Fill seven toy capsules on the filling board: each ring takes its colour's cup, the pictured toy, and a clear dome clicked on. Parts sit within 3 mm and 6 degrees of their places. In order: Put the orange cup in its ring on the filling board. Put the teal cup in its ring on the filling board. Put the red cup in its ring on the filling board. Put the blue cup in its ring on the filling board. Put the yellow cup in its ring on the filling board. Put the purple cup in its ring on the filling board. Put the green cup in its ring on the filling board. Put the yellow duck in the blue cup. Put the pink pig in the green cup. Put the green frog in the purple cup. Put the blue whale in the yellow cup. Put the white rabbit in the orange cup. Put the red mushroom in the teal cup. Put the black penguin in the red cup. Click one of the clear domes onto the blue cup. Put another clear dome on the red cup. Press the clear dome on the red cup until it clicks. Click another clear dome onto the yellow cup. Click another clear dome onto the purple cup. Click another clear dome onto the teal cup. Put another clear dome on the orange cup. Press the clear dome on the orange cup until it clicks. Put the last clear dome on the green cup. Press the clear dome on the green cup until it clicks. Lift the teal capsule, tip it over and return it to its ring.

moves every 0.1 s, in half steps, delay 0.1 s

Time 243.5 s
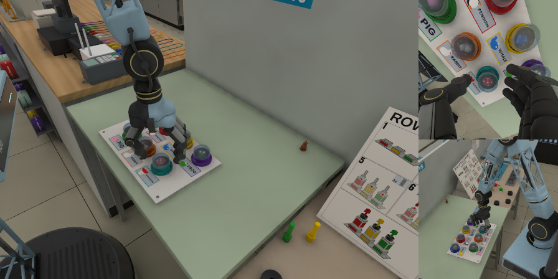C540 R468616377503600501599497512072t500452676i530546678m500547678r470546678e425440364

R498424501
R500422500
R502434499
R502452499
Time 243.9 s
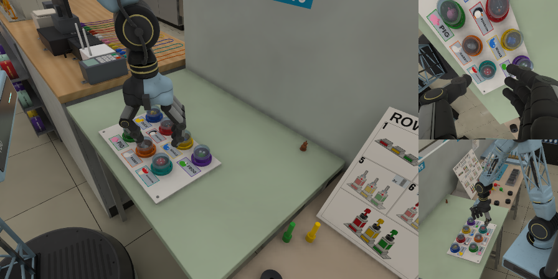C540 R468599378503600501599497512072t500452676i530547678m500547678r470546678e410432358

R500472500
R499486498
hold
hold
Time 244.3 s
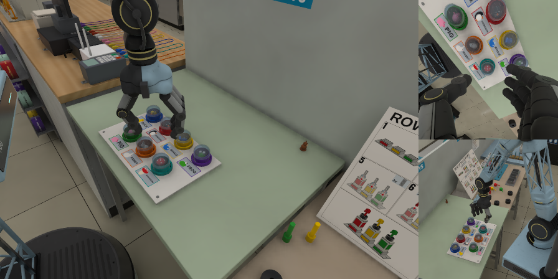C540 R468596377503600501599497512072t500452676i530547678m500547678r470546678e406430357

hold
hold
hold
hold
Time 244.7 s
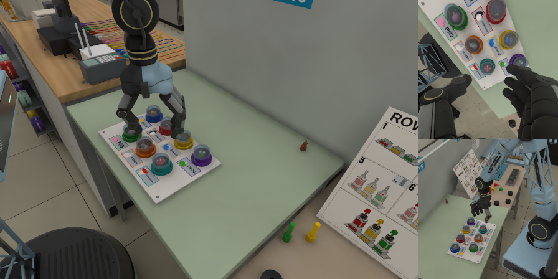C540 R468596377503600501599497512072t500452676i530547678m500547678r470546678e407430357

hold
hold
hold
hold
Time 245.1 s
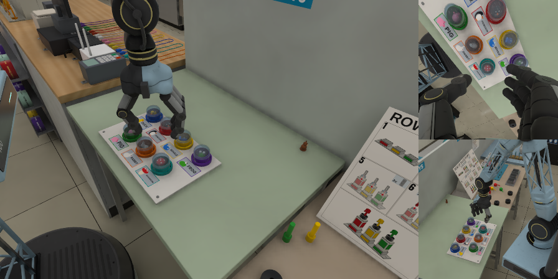C540 R468596377503600501599497512072t500452676i530547678m500547678r470546678e407430357

done
